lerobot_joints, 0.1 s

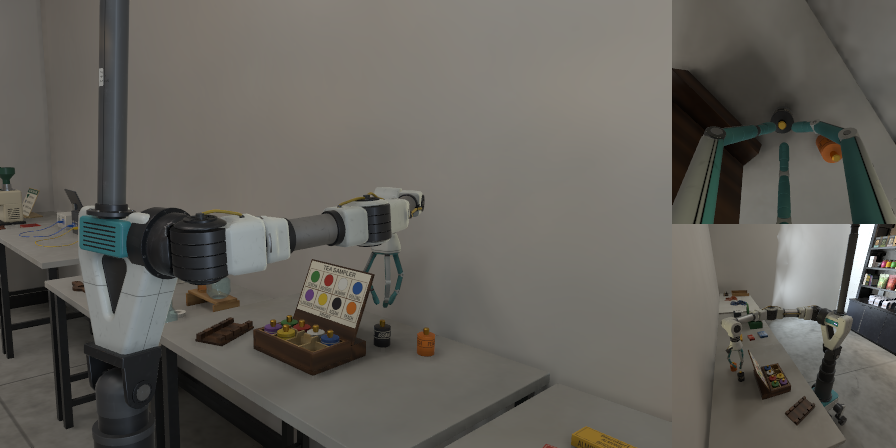R joints 97 24 -95 42 -85 90 -81, 737 -191 128, 0 0 -100, 14 -99 0, 28, tips 0 -20 200, 17 10 199, -18 10 199. Torso joints 310. Base. Camera -657 -987 610, 81 56 -16, 57 -82 1
{"j1.pos": 97.5, "j2.pos": 23.9, "j3.pos": -94.7, "j4.pos": 41.7, "j5.pos": -85.5, "j6.pos": 90.3, "j7.pos": -80.7, "grip.pos": 16, "thumb_x.pos": 0.0, "thumb_y.pos": -20.3, "thumb_z.pos": 199.5, "index_x.pos": 17.2, "index_y.pos": 10.0, "index_z.pos": 199.3, "middle_x.pos": -17.6, "middle_y.pos": 10.4, "middle_z.pos": 199.0, "t1.pos": 309.6, "forward.pos": 0.0, "left.pos": 0.0, "turn_left.pos": 0.0}

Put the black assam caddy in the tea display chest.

{"j1.pos": 95.4, "j2.pos": 24.5, "j3.pos": -94.9, "j4.pos": 43.2, "j5.pos": -86.1, "j6.pos": 87.8, "j7.pos": -80.5, "grip.pos": 16, "thumb_x.pos": 0.0, "thumb_y.pos": -20.5, "thumb_z.pos": 199.6, "index_x.pos": 17.1, "index_y.pos": 9.4, "index_z.pos": 199.2, "middle_x.pos": -17.7, "middle_y.pos": 10.5, "middle_z.pos": 199.0, "t1.pos": 309.7, "forward.pos": 0.0, "left.pos": -0.1, "turn_left.pos": 0.0}
